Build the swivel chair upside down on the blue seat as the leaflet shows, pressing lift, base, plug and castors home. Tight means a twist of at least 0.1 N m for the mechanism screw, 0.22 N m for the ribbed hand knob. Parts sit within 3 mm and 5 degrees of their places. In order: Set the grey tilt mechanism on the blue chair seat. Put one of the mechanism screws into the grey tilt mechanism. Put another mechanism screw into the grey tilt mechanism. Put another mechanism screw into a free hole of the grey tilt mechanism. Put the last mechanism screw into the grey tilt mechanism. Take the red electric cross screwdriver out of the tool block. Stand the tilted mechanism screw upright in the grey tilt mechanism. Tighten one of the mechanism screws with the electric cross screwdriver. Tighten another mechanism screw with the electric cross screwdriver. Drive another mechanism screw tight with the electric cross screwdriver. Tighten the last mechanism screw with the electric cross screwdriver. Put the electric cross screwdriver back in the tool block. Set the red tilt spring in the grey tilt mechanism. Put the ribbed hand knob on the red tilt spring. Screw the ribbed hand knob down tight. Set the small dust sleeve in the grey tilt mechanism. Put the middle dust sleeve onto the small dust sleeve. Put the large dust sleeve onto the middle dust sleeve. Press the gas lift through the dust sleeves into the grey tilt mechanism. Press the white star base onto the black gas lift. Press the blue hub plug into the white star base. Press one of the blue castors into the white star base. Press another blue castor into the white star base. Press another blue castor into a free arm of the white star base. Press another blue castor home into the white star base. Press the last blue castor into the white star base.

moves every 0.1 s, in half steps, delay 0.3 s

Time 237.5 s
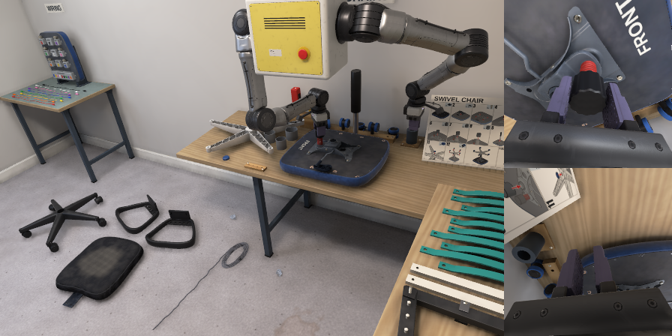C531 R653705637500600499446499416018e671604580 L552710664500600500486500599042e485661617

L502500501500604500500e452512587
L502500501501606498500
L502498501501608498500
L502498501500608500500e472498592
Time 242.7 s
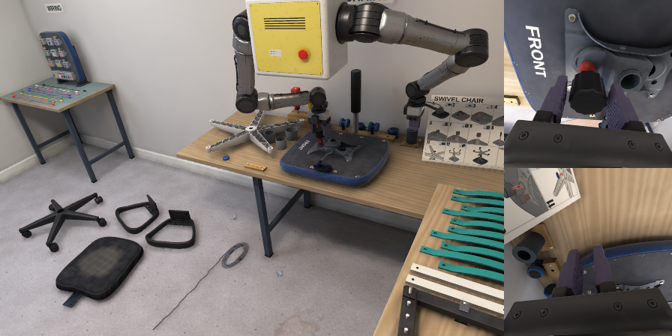C531 R653705637500600499446499416018e671604579 L552710665500600500595500467052e470659667

L500500500502392501500e512512416
L500500500502392501500
L502500501500392500500
L501500498500392500500e529502410
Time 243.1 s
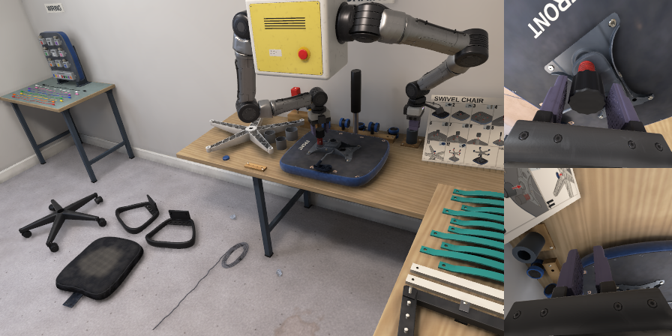C531 R653705637500600499446499416018e671604579 L552710665500600500592500538052e472663649

L501500498502392501500
L502498501502392501495e543490414
L502498501500392500500
L502500501502400501500e551484426
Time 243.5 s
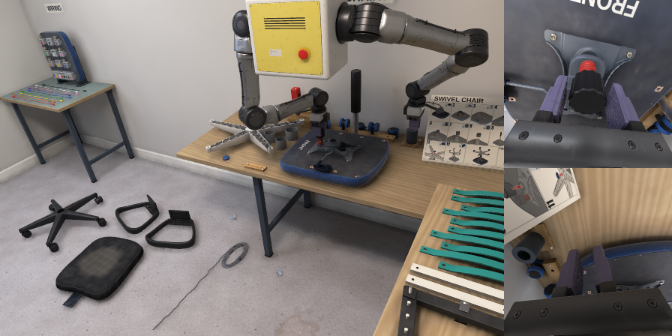C531 R653705637500600499446499416018e671604579 L552710665500600500534500594052e478663629

L501500498502438501500
L500500500
L499500502500498500495
hold
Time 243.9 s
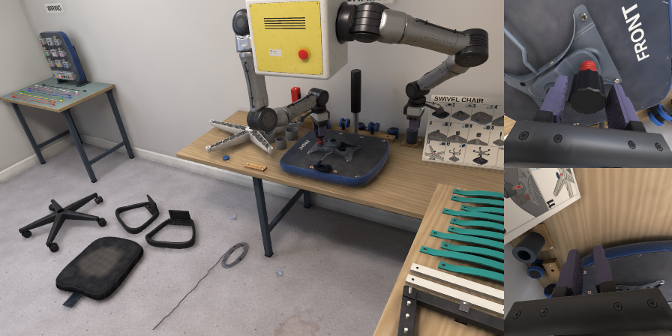C531 R653705637500600499446499416018e671604579 L552710664500600500466500594047e488660614

L502498501500500500495
hold
L502498501500502500495
hold
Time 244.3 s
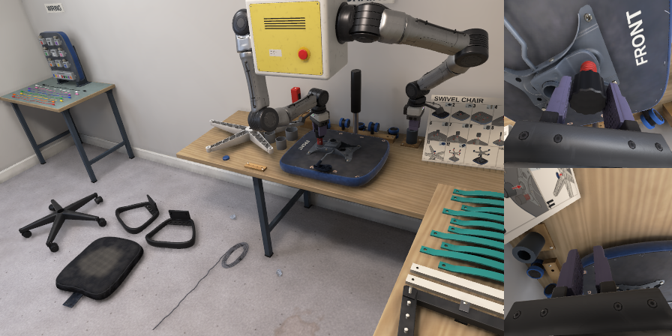C531 R653705637500600499446499416018e671604579 L552710664500600500466500594043e488660613

L502498501500500500504
L502498501500508500500
L502498501500546500500
L502498501500586500500e454516568
L502498501500604500500
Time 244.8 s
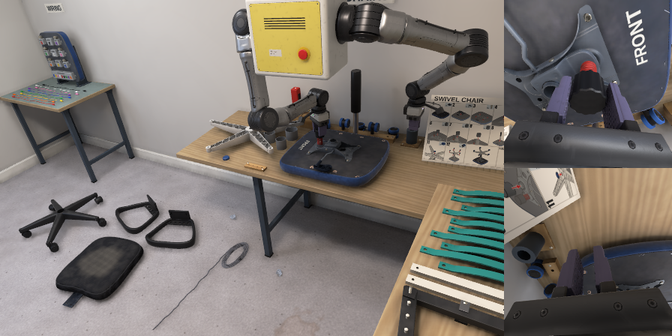C531 R653705637500600499446499416018e671604579 L552710664500600500467500594043e488661614

L502498501500608500500
L502498501498608499500e458506593
L502498501498608499500
L502498501498610499500
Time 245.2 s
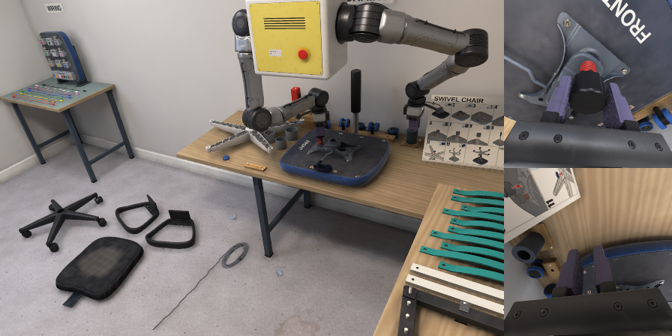C531 R652705637500600499446499416018e671604579 L552710664500600500529500596043e478663630

L502498501498608499500e478492592
L502498501498608499500
L502498501498608499500
L502498501498608499500
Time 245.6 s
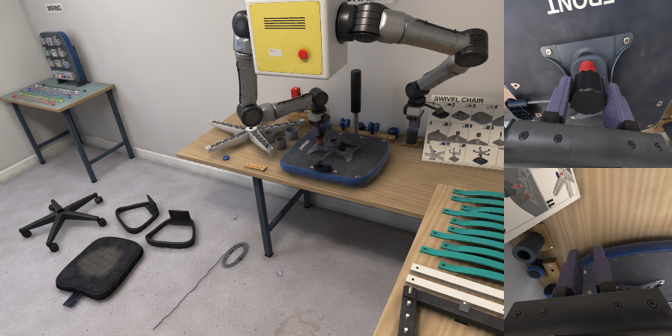C531 R652705637500600499446499416018e671604579 L552710664500600500594500534043e471663650

L502498501500608500500e503480585
L500498500500608500500
L500498500500608500500
L500498500500608500500
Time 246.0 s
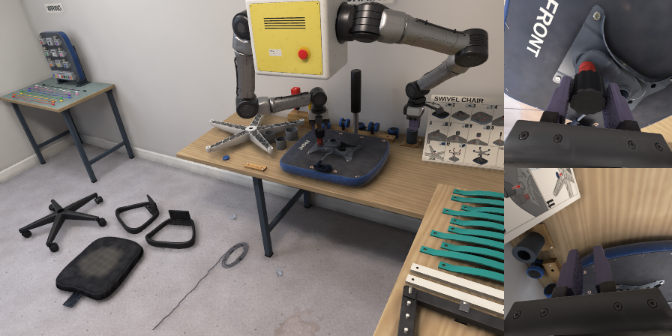C531 R652705637500600499446499416018e671604579 L552710664500600500589500454043e470659668

L500498500500608500500
L500498500500608500500
L500498500500608500500e524466564
L500498500499608502500
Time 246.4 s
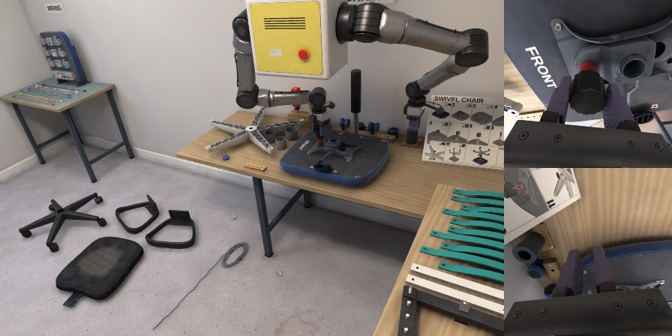C531 R653705637500600499446499416018e671604579 L552710664500600500526500404043e473654683

L500498500499606502500
L500498500498606499500
L500498500497608501500
L500498500499608502500
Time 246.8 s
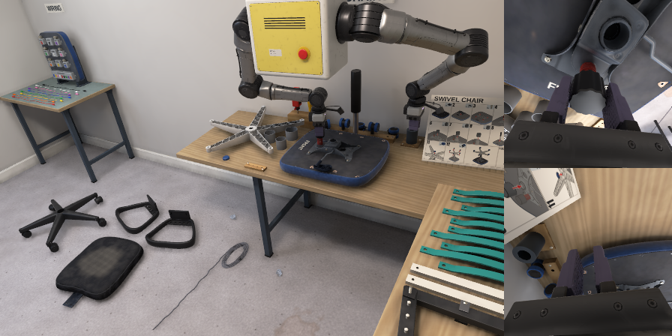C531 R653705637500600499446499416018e671604580 L552710664500600500456500410043e479647696

L500498500499608502500
L500498500499606502500
L500498500499608502500
L500496500499608502500e547456538
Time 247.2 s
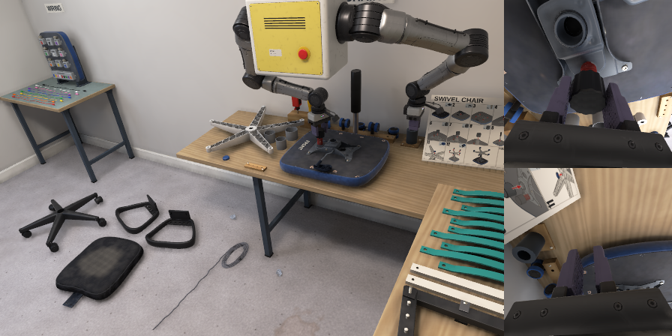C531 R653705637500600499446499416018e671604580 L552711664500600501402500481043e486639705

L500496500499600502510
L499496502499562502509
L499496502499520502500
hold
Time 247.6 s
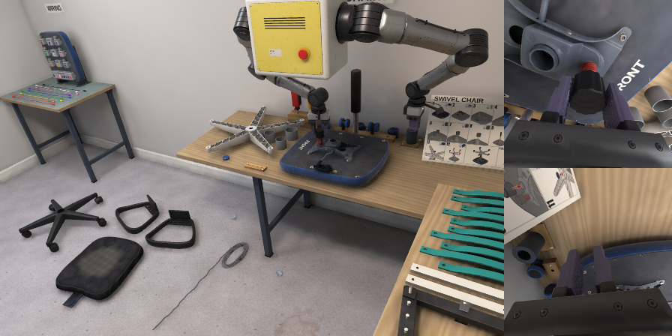C531 R653705637500600499446499416018e671604580 L552711664500600500413500550043e495631713

L502500501500500500500
hold
L501500498500492500500
L500500500500452500500
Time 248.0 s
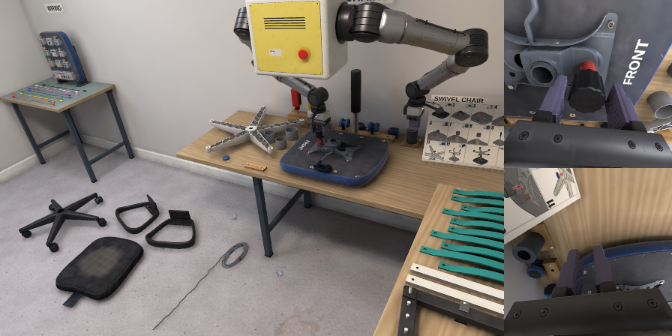C531 R653705637500600499446499416018e671604580 L552710665500600500424500565052e496629714

L500500500500412500500
L498502499500396500500
L499500497500392500500
L500500500502390501500
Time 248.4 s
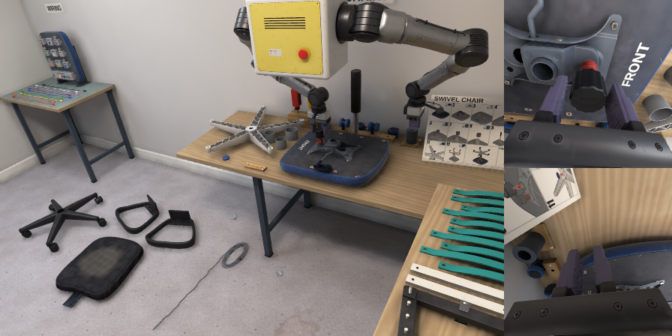C531 R653705637500600499446499416018e671604580 L552710665500600500406500535052e492633711

L500500500502390501500
L500500500500392500500
L500500500500392500500
L500500500502392501500e475530455
